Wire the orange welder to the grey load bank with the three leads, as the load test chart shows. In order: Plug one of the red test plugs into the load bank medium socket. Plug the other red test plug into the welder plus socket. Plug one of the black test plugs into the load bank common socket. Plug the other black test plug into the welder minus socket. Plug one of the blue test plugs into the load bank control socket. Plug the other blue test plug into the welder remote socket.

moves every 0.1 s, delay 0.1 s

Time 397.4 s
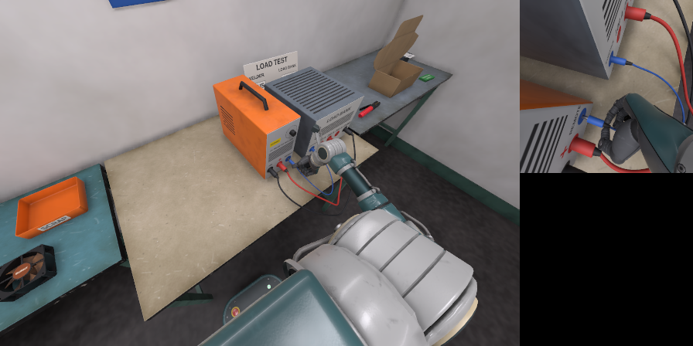C555 R537655367424565507561567543000t517535607i519556609m506543574r490540566l479539560e588612275 E468555

Rt502513491i503486490m500500497r500500497l500500497
Rt503519486i505480485
Rt503520487i505480486m500500497r500500497l501501497
Rm500500497r500500497l501501498
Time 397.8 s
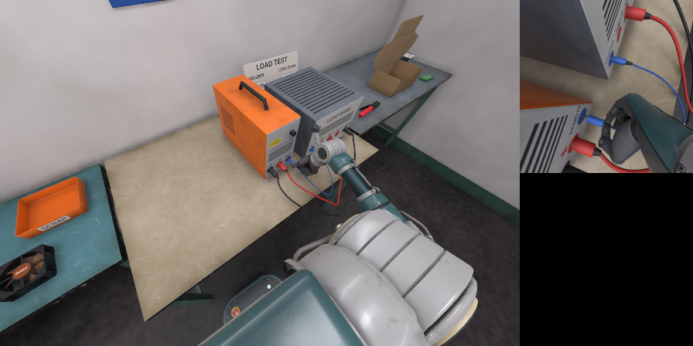C555 R537655367424565507561567543000t518538605i519554607m506543572r490540563l479539557e588612275 E468555

Ri504481487m500500497l501501498
R500498499m500500497r500500497l500500498
Rt502515492i503485491m500500497l500500498
Rt501510495i502488494m500500497r500501497l500500498
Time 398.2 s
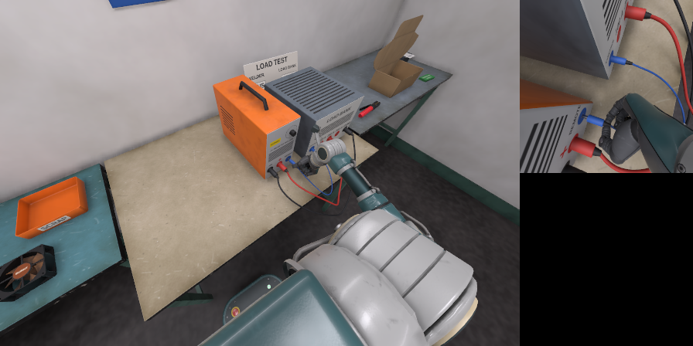C555 R537655367424565507561567543000t518539605i519553607m506543568r490540560l479540554e588612275 E468555

R500497499t501511494i502487493m500500497r500501497l500501498
Rt502514492i503484490m500500497l500501498
Rt502517489i503482487m500501498r499501498
Rt502519488i504480485l500501499
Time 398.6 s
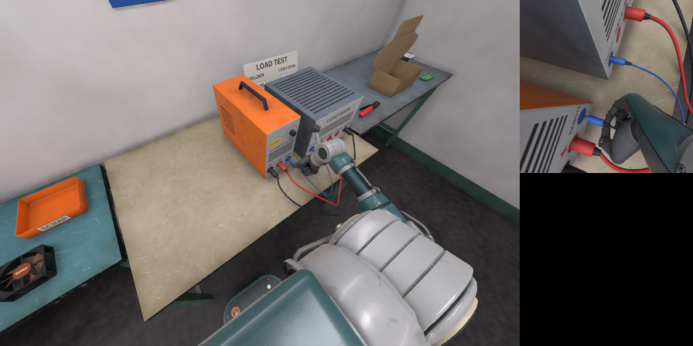C555 R537655367424565507561567543000t518538605i519553608m506543564r491541557l479541552e588612275 E468555

Rt503521486i505479484m500501499r499502499
Rm500501499
R499498502
R499496506t503520486i505480484
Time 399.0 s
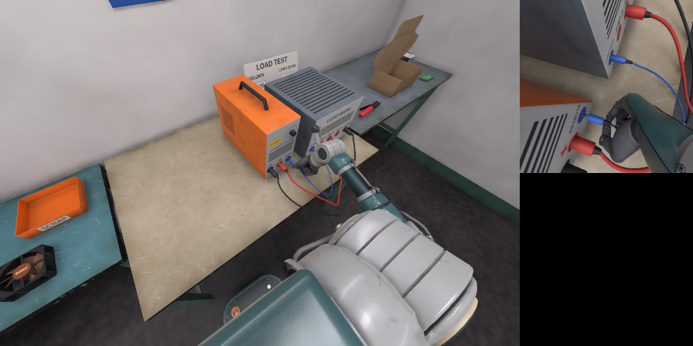C555 R536655366424565506561567543000t518541605i519551607m506545563r490542556l478542551e588612274 E468555

R496495509
R493494513
R492493516
R491493517
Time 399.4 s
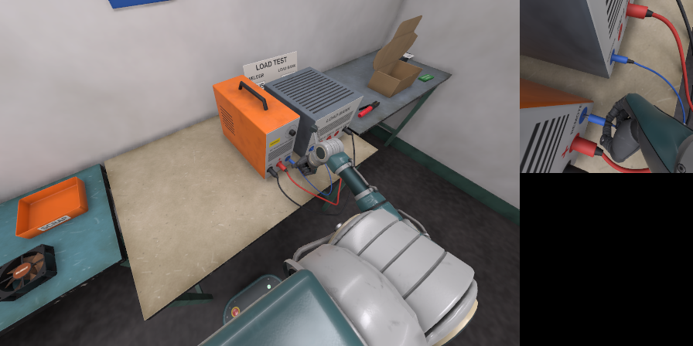C554 R535656368424565506561567543000t517541605i519550607m506545562r490543556l478542551e587612277 E468555

R490493519
R489492520
hold
hold
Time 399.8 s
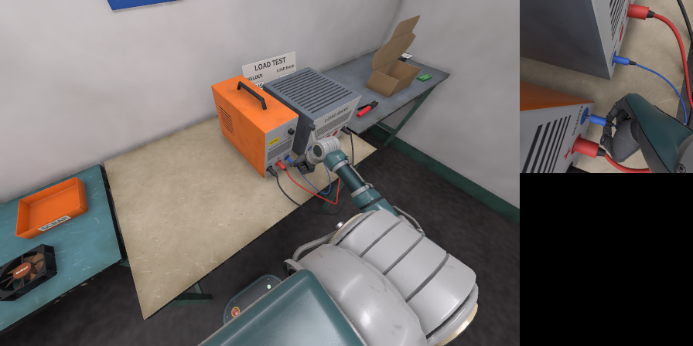C554 R533656371424565506561567542000t517542605i519551607m506545562r490543556l478542551e584613281 E468555

R494493506i505479483
R501493499t504520485
R503494496
R504494494
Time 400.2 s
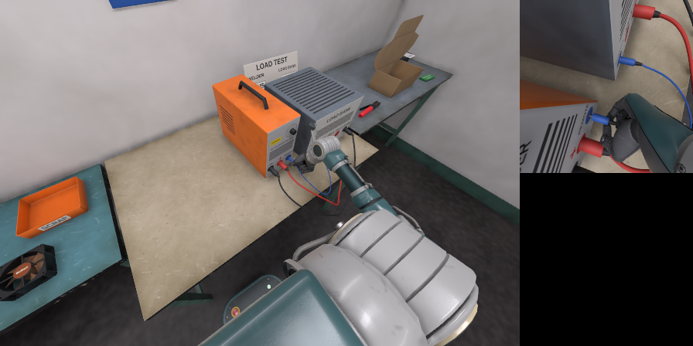C555 R533656370424565507561567543000t517542606i519551608m506546562r490543556l478542551e585613278 E468555

hold
Rt505520484i506478481
hold
hold
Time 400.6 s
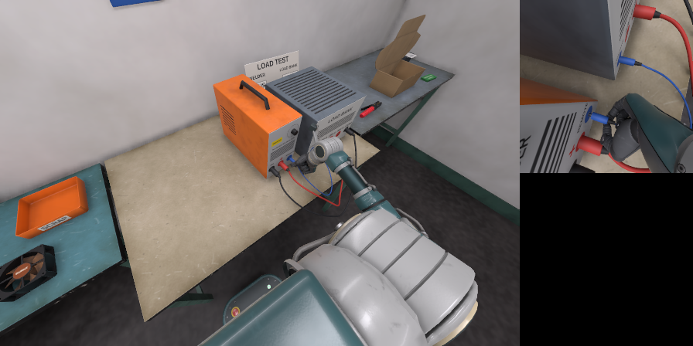C555 R535656369424564506560567543000t517542606i519551608m506546563r490543556l478542551e587612276 E468555

Rt505521484
hold
hold
hold
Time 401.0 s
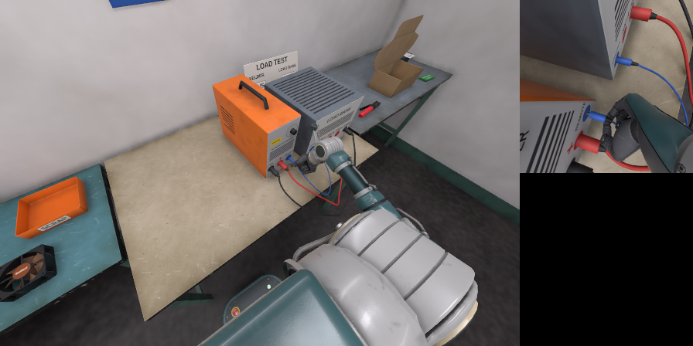C555 R535655369424565506560567543000t517542606i519551608m506545562r490543556l478542551e587612277 E468555

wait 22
R500499499
hold
hold
hold
hold
Rt504517487i505483485m500500502r500500501l501499501
Rt502505495i501496494m500499505r500499504l501498503
Rt501492500i499509499m500500507r500498508l501497505
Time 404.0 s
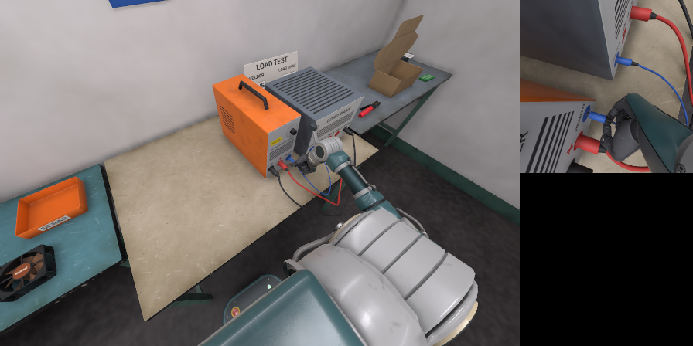C555 R535655369424565507561567543000t517542606i519551608m506545563r490542556l478541551e587612277 E468555

Rt501488502i499513500m500499509r500499505l500499505
Rm500499508l500499503
Rt500494500i499508499m499500507r500500502l500500502
Rt500498499m499501506l500500502
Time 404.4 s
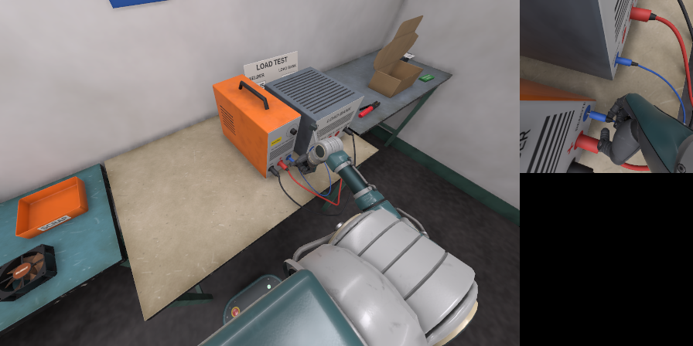C555 R535655369424565507561566544006t518532607i518563608m507543571r490541562l478539557e587612277 E468555

Rr500500502
R498500500i500499500m500501504r500500502l501500502
R499499502499500501500i500498500
Rm500501502r500499501
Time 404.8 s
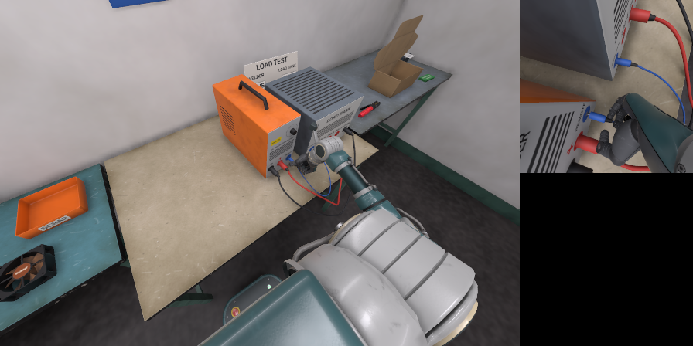C555 R535654370424565507561566543009t518530606i518566607m506543576r490541565l479539559e587612278 E468555

R499500502i500498500
Rm500501501
R499500500m500501500
hold
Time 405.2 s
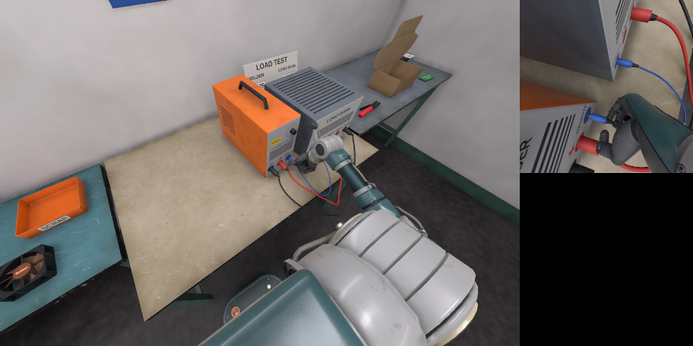C555 R535654370424564506560567543009t518530606i518564608m506543576r490540566l479539560e586612278 E468555

R500499500i500499500
R504499500500498500500
R506498500
R505499500500498500500m500501500
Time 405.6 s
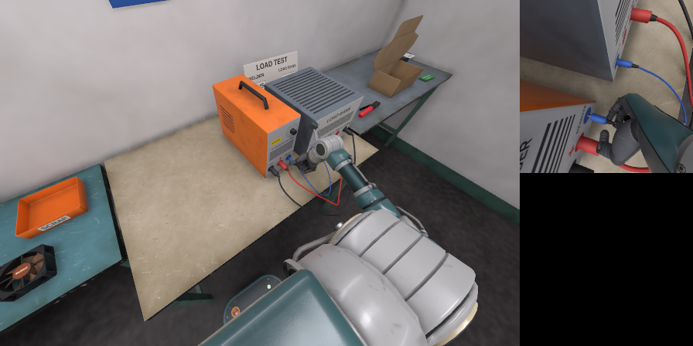C555 R536654370424564505560567544009t518530606i518564608m506544575r490540566l479539560e587612278 E468555

Rm500500499
hold
Rm500499499
hold
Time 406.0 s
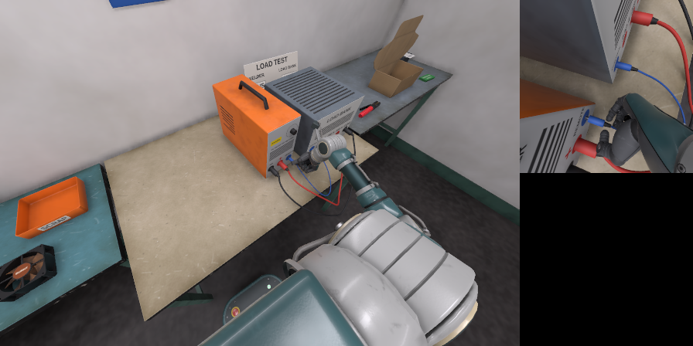C555 R537654370424564504559567544008t518530606i518563608m506544574r490540566l479539560e587611278 E468555

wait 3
R499500498
R499501498
hold
hold
R500499499
hold
Rt500504500i501496500
R501498499t500505500i501495500
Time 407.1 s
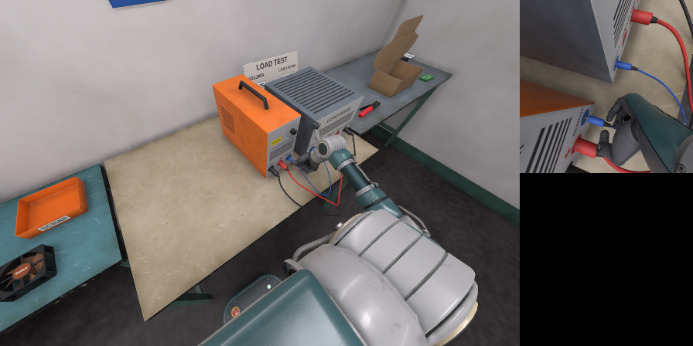C555 R537655370424564504559567544008t518530606i518563608m506543574r490540566l479539560e587611278 E468555

R502498499
Ri500495500
R500499498i500495500
Rt500502500i500495500
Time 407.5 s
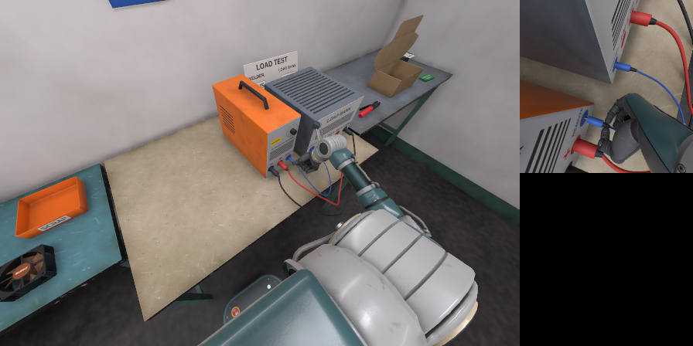C555 R537654370424564504559567544000t518535606i518557608m506543574r490540566l479539560e588611278 E468555

Rt500502500i500501500
Rt500503500
Rt500501500
Rt500504497i501492496m500500499r500500499l500500499
Rt502512492i503484491m500500497r500500497l500500498
Rt503519486i505479485l500500497
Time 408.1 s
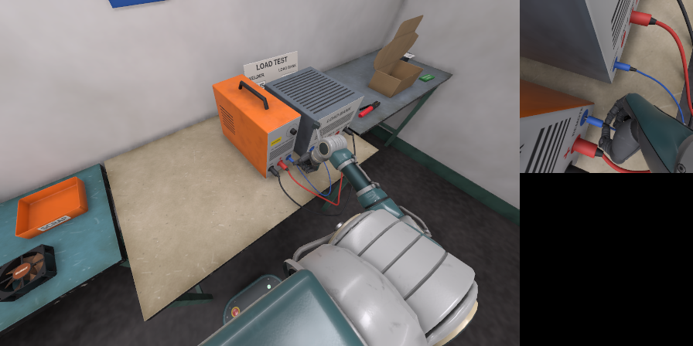C555 R537654370424564504559567544000t518538606i519555608m506543573r490540565l479539559e588611278 E468555

Ri505479485m500500497r500500497
Rt502516490i504483489m500500497r500500497l501501497
Rt501514492i503485491m500500497
Rm500500497r500500497l501501498
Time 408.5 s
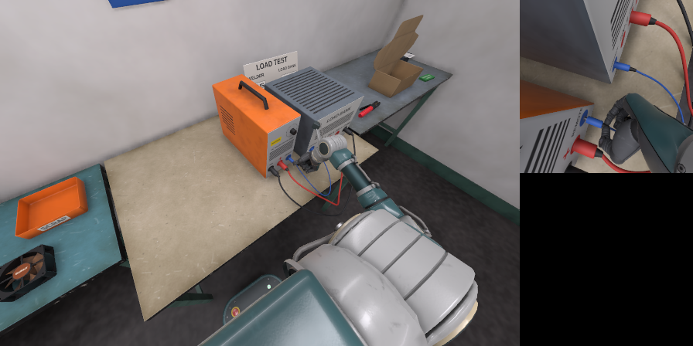C555 R537654370424564504559567544000t518538606i519555608m506543569r490540561l479540555e588611278 E468555

R498500499t502512493i503487492m500500497r500501497l500500498
R497501499t501510494i502488493m500500497l500500498
Rt501507496i502490495m500500497r500501497l500500498
Rt500505497i501492496l500501498
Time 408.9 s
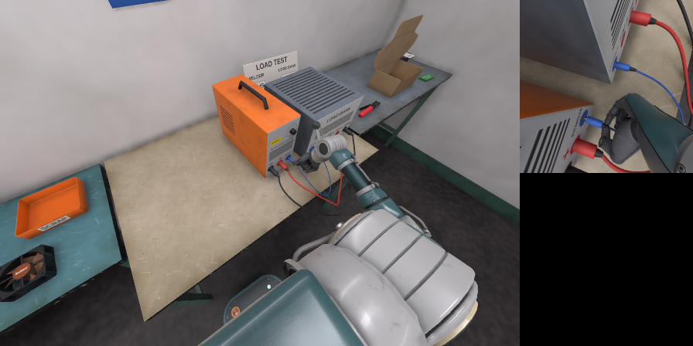C555 R537654370424564504559567544000t518538606i520555608m506543566r490541558l479540553e587611278 E468555

Rt500504498i500493497m500501498r500501498
Rt500503498i501494497r500502499l500501499
Rt500503499i501495498m500501500r500502500
Rt500502499i501496498m500500502r500501501l500500501
R499499499m500500503r500499502l501499502
Rr500499503
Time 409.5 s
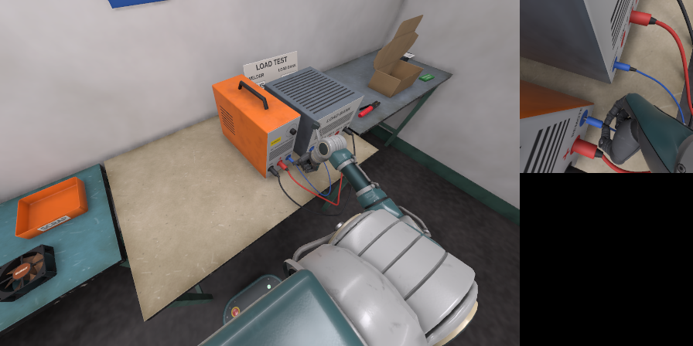C555 R537654370424564504559567544000t518537606i519555608m506544564r490543557l478541551e587611278 E468555

Rm500500502l501499502
hold
hold
R499499499
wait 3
Rm500500501r500499501l500500501
Rt500499500i500500499m500499503r500500502l500500502
Rt500497500i499504499m500499505r500500502
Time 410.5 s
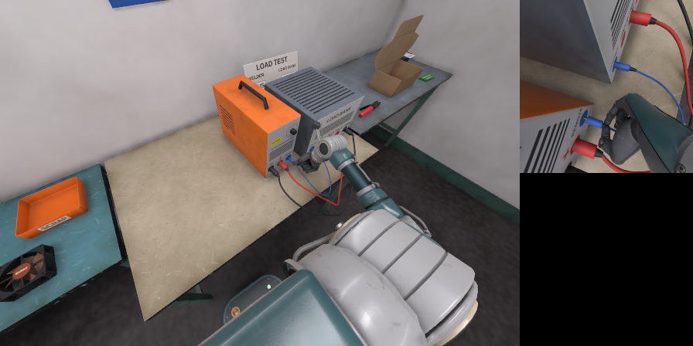C555 R537654370424564504559567544000t518537606i519555608m506544567r490541560l479540555e588611278 E468555

Rt500495501i499506500m500500505r500500502l500500502
Ri499506500m500500505r500500502
Rt500498500m500500502l500500502
Ri500501500m500500501r500500502
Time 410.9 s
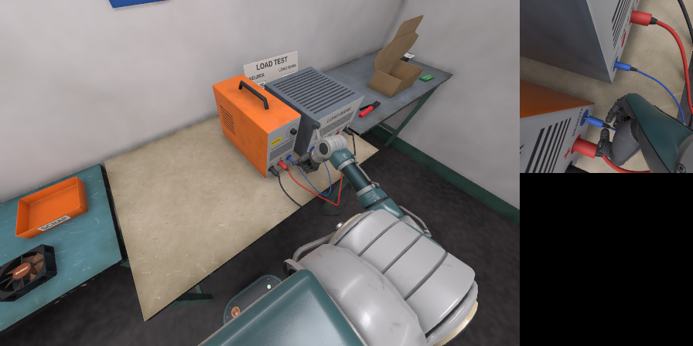C555 R537654370424564504559567544005t518533607i518561608m507543574r490541563l478540557e588611278 E468555

Rl500500502
Rr500500502
Rr500499501
Rl501499501
Rt500501500i500498500r500499501
R499500498t500505500i501495500
R497500498
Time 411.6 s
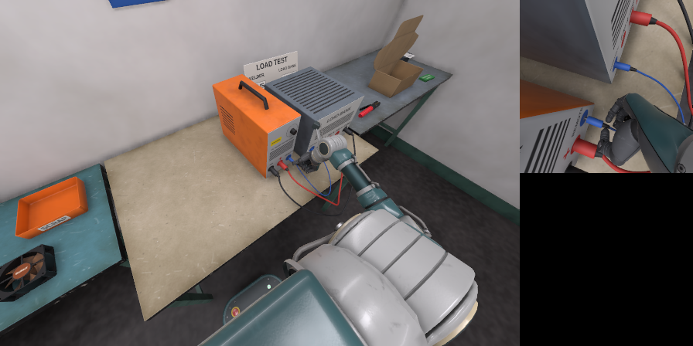C555 R537654370424564504559567544004t518533606i518561608m507543574r490540566l479539560e588611278 E468555

R496500498i501495500
Ri500495500
Rt500497500i500498499
Rt501503497i501494496m500500498r500500498l500500498
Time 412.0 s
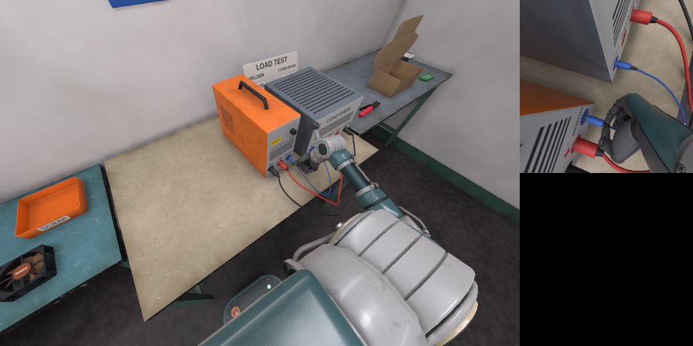C555 R537655370424564504559567544000t518537606i519556609m507543574r490540566l479539560e587612278 E468555

Rt501509494i502490493m500500497r500500497l500500497
Rt501511493i502488492m500500497
R499499499t501511494i502487493m500500497r500500497l501500497
Ri502487493m500500497r500500497
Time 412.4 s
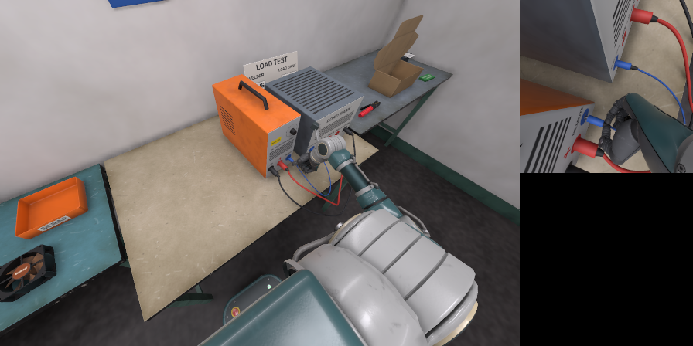C555 R536655370424564504559568544000t518538604i521555607m507543570r491540563l479539557e587612278 E468555

Rm500500497l501501498
Rt501512494m500500497r499500497l500500498
Rm500500497l500500498
R498498500t501513493i502486491m500500497r500501497l500500498
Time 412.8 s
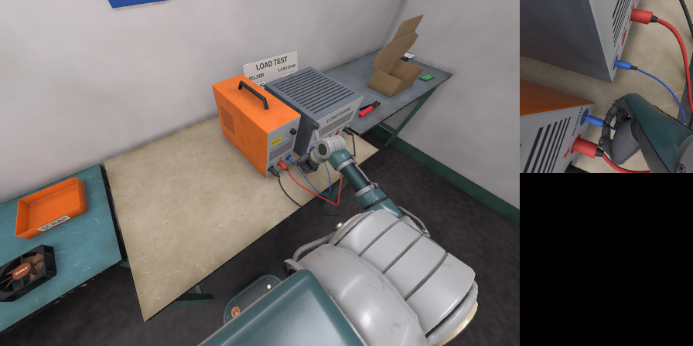C555 R536655370424564504559568544000t518538605i520555607m507544567r490540560l479539554e587612278 E468555

R497498503i502485491m500500497l500501498
R495498506t502513493m500501498r500501498
R493497508m500501498r499501499l500501499
R492497510m500501499r499501499l500501499
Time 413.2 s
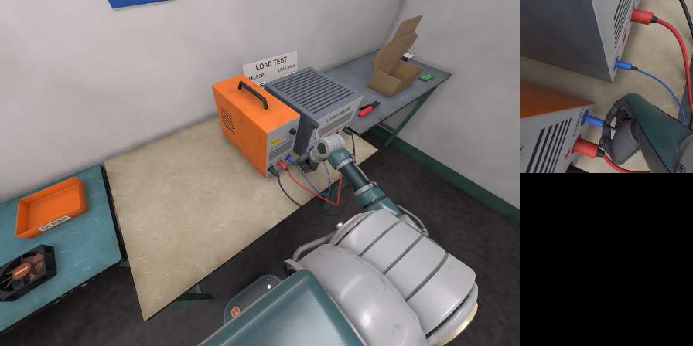C554 R536655371424564504559568544000t517538605i519555607m507544563r490541557l479540552e586612280 E468555

R491497510
R491497510
R491497510r500502499l500501499
R490497511
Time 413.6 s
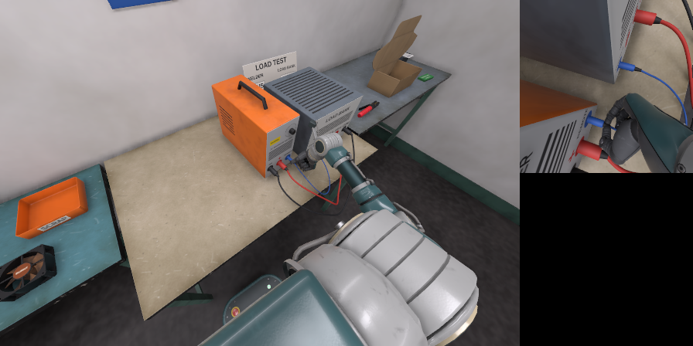C554 R534655373424565504560568543000t517538605i519555607m507545563r490542556l478541551e585612282 E468555

hold
R492497509
R496498504
R499498499
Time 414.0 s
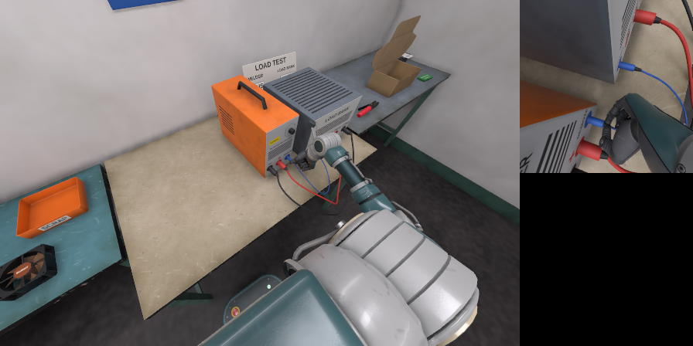C554 R534655373424565504560568543000t517538605i519554607m507545563r490543556l478542550e584612283 E468555

R501499496
R501499495
hold
hold
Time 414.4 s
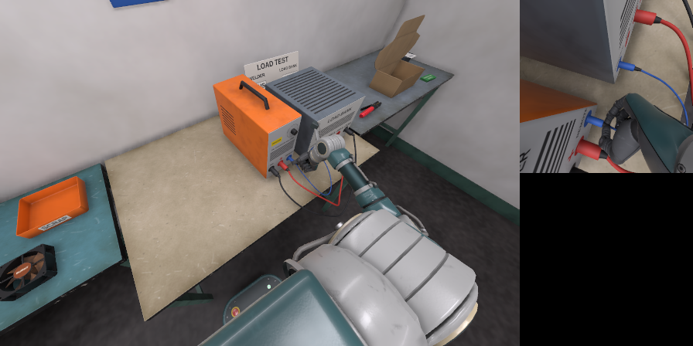C555 R536655371424564505559567544000t518538605i519554607m507545563r490543556l478542550e587612278 E468555

hold
Rt501509495i502490494m500500502r500499501l500499501
Rt500500499i500501498m500499506r500498505l500499503
R500499497t500492502i499511500m500498506r500499506l501498505
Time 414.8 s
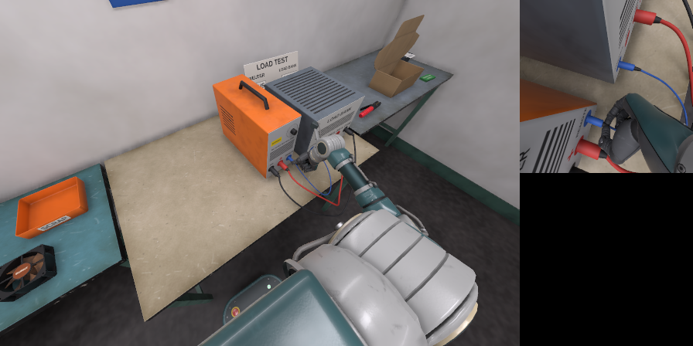C555 R536655371423564504559567544000t518538605i519554608m507545564r490543556l478541551e587612278 E468555

Rt499490500i498512500m499499509r500498508l501498508
Rt499489502i499511501
Rt499494500i499504500m500501504
Ri500501500r500500502
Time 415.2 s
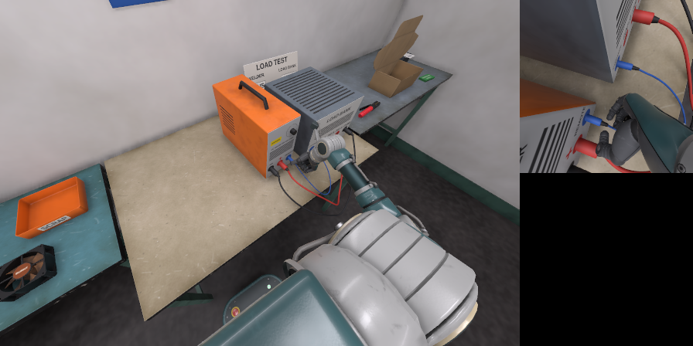C555 R536655371424564504559567544014t517527607i517568608m506543574r490540565l479539559e587612279 E468555

R500499499r500500501
R505491500
R511482501t500501500
R511474493501499501500
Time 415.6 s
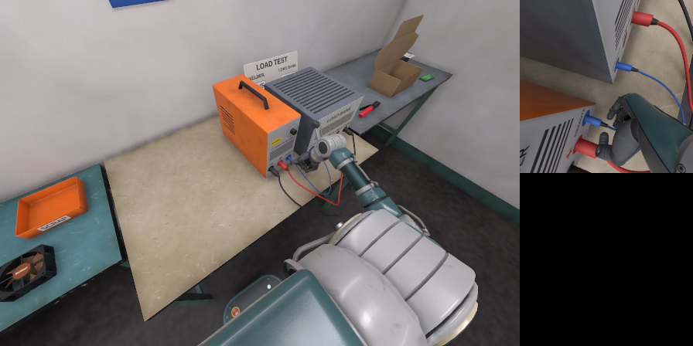C555 R537653371424564504559567544014t517526606i517568608m506544574r490540566l479539560e587611279 E468555

R506470480501497503500
R506465473502496503500
R510460473503497502500
R514458475505497501500
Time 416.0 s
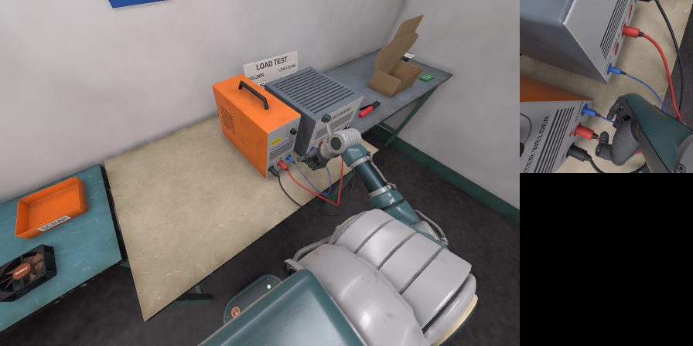C555 R541640364422562503556568548014t517527606i517568608m506544574r490540566l479539560e592608274 E468555

R515458474505498501500
R514460475
R512464478501499500500e510491486
R507476486
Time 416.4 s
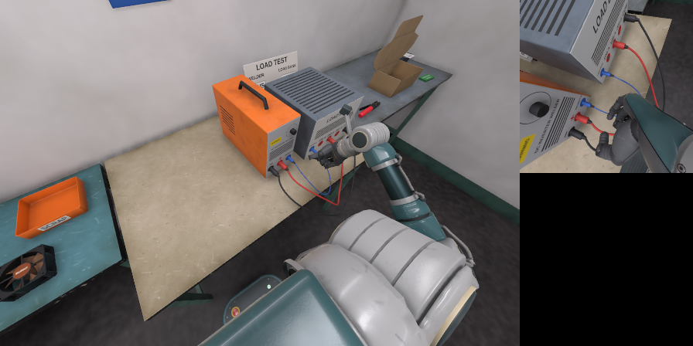C555 R547624354421561505555566552013t517527606i517568608m506544574r490540566l479539560e596606265 E468555

R503490494
hold
R499500500500500500500
hold
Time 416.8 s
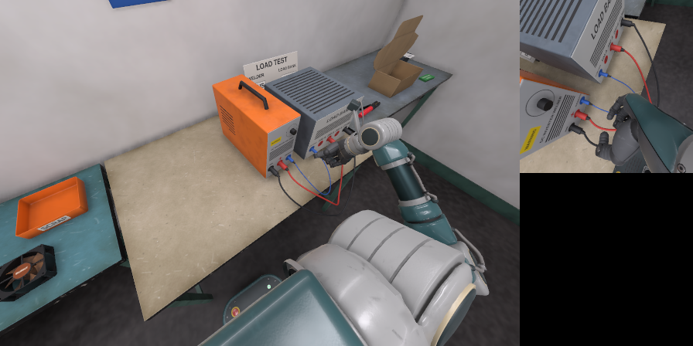C555 R549620352421561505554566552013t517527606i517568608m506544574r490540566l479539560e598604263 E468555

hold
R499500499
hold
hold
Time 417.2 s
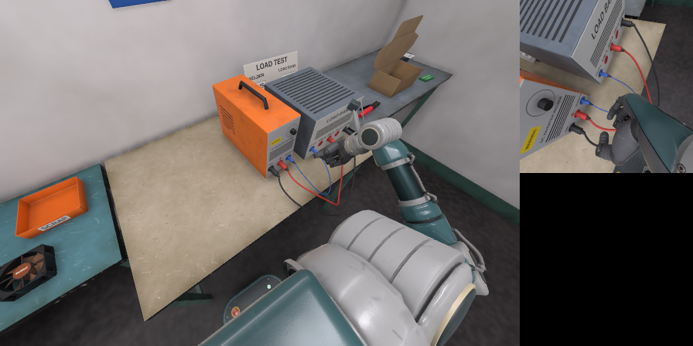C555 R549620352421561505554565553013t517527606i517568608m506544574r490540566l479539560e598604263 E468555

hold
hold
hold
hold
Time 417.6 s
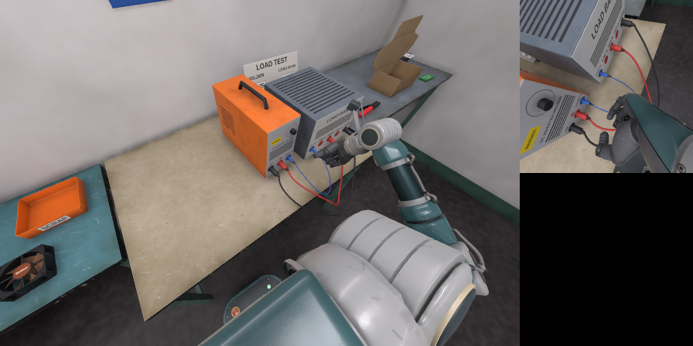C555 R549620352421561505554565553013t517527606i517568608m506544574r490540566l479539560e598604263 E468555

done
